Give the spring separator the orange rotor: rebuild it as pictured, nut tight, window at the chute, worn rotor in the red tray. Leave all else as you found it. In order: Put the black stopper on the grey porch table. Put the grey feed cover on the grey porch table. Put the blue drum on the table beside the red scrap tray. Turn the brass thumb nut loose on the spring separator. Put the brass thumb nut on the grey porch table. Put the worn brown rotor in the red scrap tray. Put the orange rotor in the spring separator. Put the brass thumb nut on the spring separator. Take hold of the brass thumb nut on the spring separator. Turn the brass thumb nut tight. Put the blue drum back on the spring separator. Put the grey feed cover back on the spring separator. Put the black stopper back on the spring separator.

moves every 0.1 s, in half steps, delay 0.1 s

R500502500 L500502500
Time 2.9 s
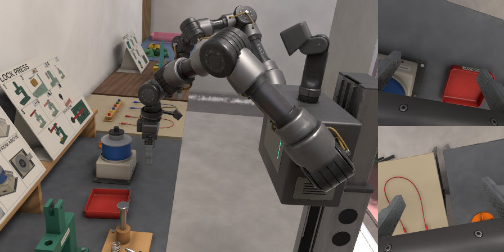C523 R502618618500600500499500400110e563538631 L480638508500600500500500400110e527541466

R500500500 L500500500
R500494500e500492500 L500494500e500492500
R502486499e500482500 L500486500e500482500
R502476499e500472500 L502476499e500472500
R502468499e500466500 L502470499e500466500
R500460500e499458498 L500462500e502458499
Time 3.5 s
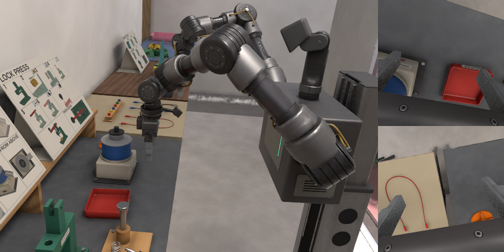C523 R502615618500600500499500400110e563535631 L480635508500600500500500400110e527538466

R500454500e501454497 L500454500e502454499
R500448500e502450495 L500446500e504450498
R499448498e502450495 L501446497e505450498
R500452500e501452497 L499452498e504452500
R500456500e500454500 L500458500e501454502
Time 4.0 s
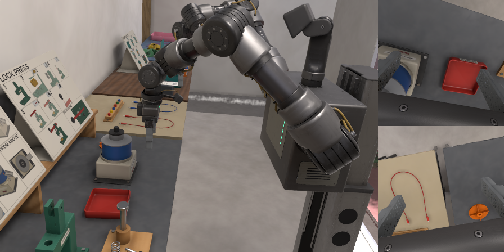C523 R502603618500600500499500400110e564523630 L480623508500600500500500400110e528527465

R500458500e500454500 L500460500e500454500
R500458500e500454500 L500458500e500454500
R502456499e502454499 L500456500e502452499
R502458499e500454500 L502456499e500454500
R502456499e500454500 L502456499e500454500
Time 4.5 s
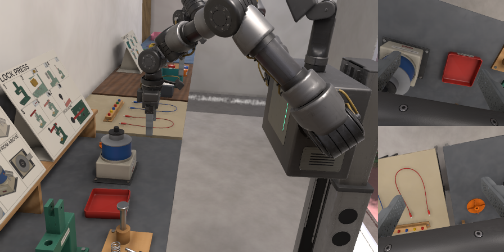C523 R502592618500600500499500400110e564512630 L480611508500600500500500400110e528516465

R500458500e500454500 L500458500e500454500
R499456498e499454498 L500456500e500454500
R500458500e499454498 L500458500e500454500
R500454500e501454497 L500456500e502454499
R500456500e502454499 L500458500e502454499
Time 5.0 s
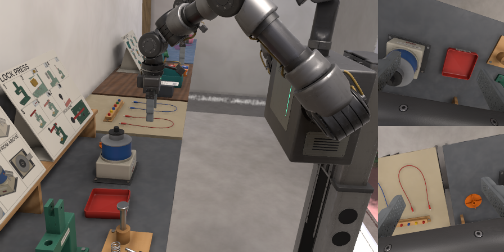C523 R502580618500600500499500400110e564501630 L480600508500600500500500400110e528504465

R500458500e500456500 L500458500e500454500
R502458499e500454500 L500456500e500454500
R502458499e500454500 L499458498e500454500
R499456498e500452500 L502456499e502452499
R499456498e500454500 L502456499e502452499
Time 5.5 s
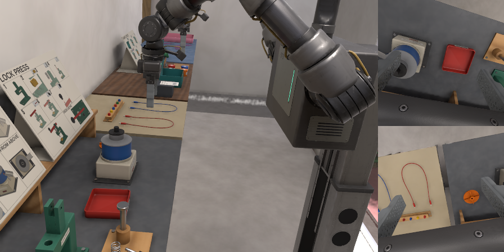C523 R502569618500600500499500400110e564489630 L480589508500600500500500400110e528493465

R500454500e501452497 L500454500e502452499
R500456500e502454499 L499456498e500454500
R500456500e500454500 L500458500e500454500
R502456499e500454500 L500456500e500454500
R502456499e502454499 L500456500e500454500
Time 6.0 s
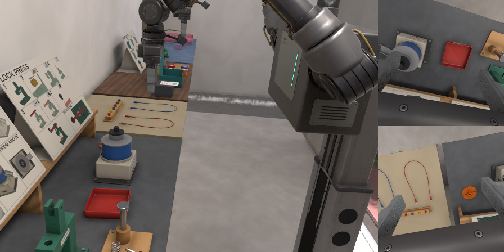C523 R502557618500600500499500400110e564478630 L480577508500600500500500400110e528481465

R500458500e500454500 L502458499e502454499
R500458500e500454500 L502458499e500454500
R500458500e500454500 L500458500e500454500
R502458499e500454500 L500458500e500456500
R500462500e498456501 L500462500e500456500
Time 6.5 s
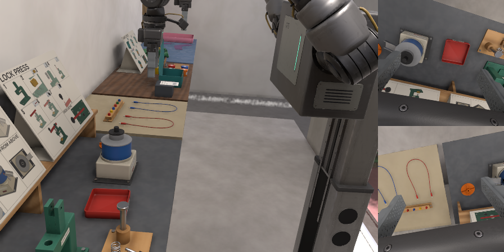C523 R502546618500600500499500400110e564466631 L480566508500600500500500400110e528470465

R500468500e497460503 L499468498e496460500
R499478498e497470503 L499478498e496470500
R499488498e498482501 L500488500e500482500
L502496499
hold
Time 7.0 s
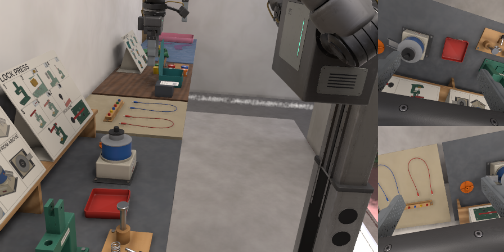C523 R502539618500600500499500400110e563458631 L480559508500600500500500400110e527462466

hold
R523494498500500500460 L500500471500494500500
R548488498500500500460 L499500439500486500500
R573480498500500500460 L499500406500478500500
R586478496500500500460 L502498387500474500500
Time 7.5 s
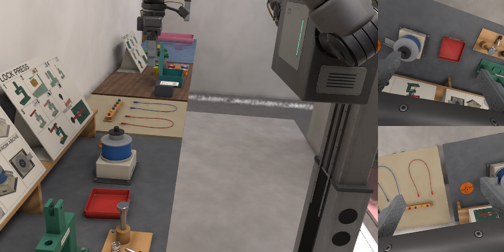C523 R506538618500600500499500400100e567458633 L479559503500600500504500400110e527460461

R580480497500500500460e573492515 L503498376500472500500e493488393
R558486498500500500466e557484500 L500500375500472500500e486502377
R530494499e532484492 L497504376500472500500e486514372
Re512490492 L494504375500472500500e495518377
L495504377500472500500e501524381
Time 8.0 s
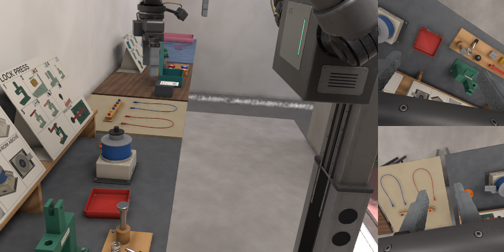C523 R522534618499600500499500400038e583456636 L480558473500600500527501404110e525459434

L498502378499472498500e505528386
L500500379499472498500e510532390
L500500379498472501500e515534397
R502500499 L500502379498472501500e521532405
L498502380498472501500e527526420
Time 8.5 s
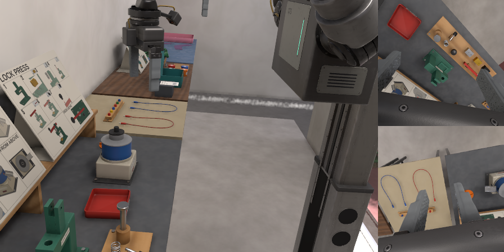C523 R522534618500600500499500400038e583456636 L479558443500600501549501413110e527466406

L498502398500476500500e526520436
L499502426500484500500e521510460
L500500461497492499500
L501500487497496499500
hold
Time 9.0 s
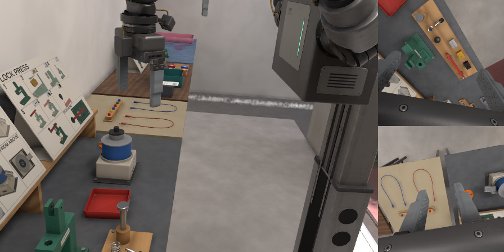C523 R522533617500600500499500400038e583456636 L479558420500600501564501423110e532471391

hold
hold
hold
hold
R501502497 L501504497
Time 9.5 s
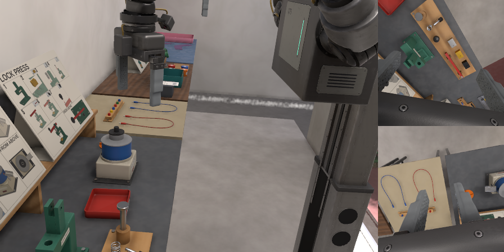C523 R522534618500600500499500400038e583456636 L479558420500600500564500423110e532471392

hold
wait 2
L500502500
hold
hold
R502504504500498500500
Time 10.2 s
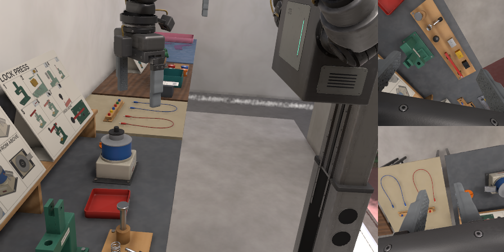C523 R522534617500600500499500400038e583456635 L479559420500600500564500423110e532471391

R503506507498496501500
R506508513496492502500
R508508518497490503500
R511512524495486504500
R514518527494482505500
